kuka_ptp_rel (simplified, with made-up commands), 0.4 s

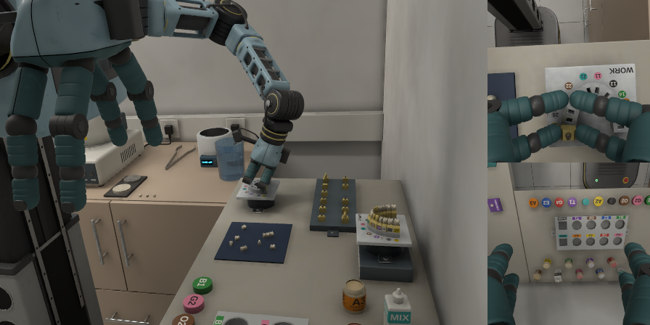R joints 20 107 -2 124 -66 96 122, 341 -359 375, 0 0 -100, 0 100 0, 112, tips 19 -66 131, 19 66 131, -19 66 131, -19 -66 131. L joints 80 60 -117 107 -91 72 134, 316 275 53, -36 1 -93, 5 100 0, 0, tips 19 8 109, 19 -8 108, -19 -14 108, -19 14 108. Torso joints 832. Base. Camera 541 -655 489, -24 90 -36, 97 23 -8

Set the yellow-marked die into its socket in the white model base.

L: GRIP(20.4)
L: SET_thumb({thumb_x 0.0, thumb_y 6.1, thumb_z 0.2})
L: SET_index({index_x 0.0, index_y -6.8, index_z 0.6})
L: SET_middle({middle_x 0.0, middle_y -3.7, middle_z 0.6})
L: SET_ring({ring_x 0.0, ring_y 3.7, ring_z 1.5})
